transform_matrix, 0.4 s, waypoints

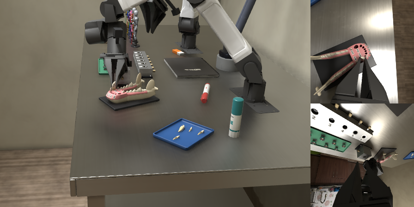R 306 -2 148, 41 38 -83, -68 73 0, 15. L 469 245 55, 11 57 -81, 97 -26 -5, 9. Camera 616 1250 425, -24 -89 -39, -97 24 4
right matrix: -0.605 -0.680 0.413 0.306 -0.563 0.733 0.382 -0.002 -0.563 -0.002 -0.826 0.148; gripper: 0.015
left matrix: 0.234 0.966 0.114 0.469 0.778 -0.256 0.573 0.245 0.583 -0.046 -0.811 0.055; gripper: 0.009

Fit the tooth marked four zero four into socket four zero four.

right matrix: -0.605 -0.680 0.413 0.307 -0.563 0.733 0.382 -0.002 -0.563 -0.002 -0.827 0.148
left matrix: 0.220 0.969 0.111 0.469 0.782 -0.243 0.574 0.245 0.583 -0.039 -0.811 0.055; gripper: 0.015
